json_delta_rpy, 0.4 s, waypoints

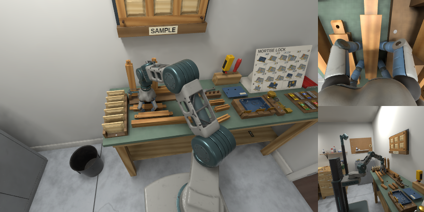R 620 134 -29, 0 0 -100, 66 -75 0, 61, tips 0 -40 158, 40 0 157, 0 40 158, -40 0 157. Base. Head -9 49. Camera 18 151 655, 65 -10 -75, -15 -99 0

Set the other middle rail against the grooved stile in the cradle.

{"arm": {"position": {"x": 0.0, "y": 0.0, "z": 0.1}, "grip": 0.24, "thumb": {"thumb_x": 0.0, "thumb_y": 26.8, "thumb_z": -11.2}, "index": {"index_x": -38.4, "index_y": 0.0, "index_z": -18.1}, "middle": {"middle_x": 0.0, "middle_y": -39.4, "middle_z": -18.0}, "ring": {"ring_x": 38.8, "ring_y": 0.0, "ring_z": -18.1}}, "base": {"forward": -0.1, "left": 0.0, "turn_left": 0.0}}
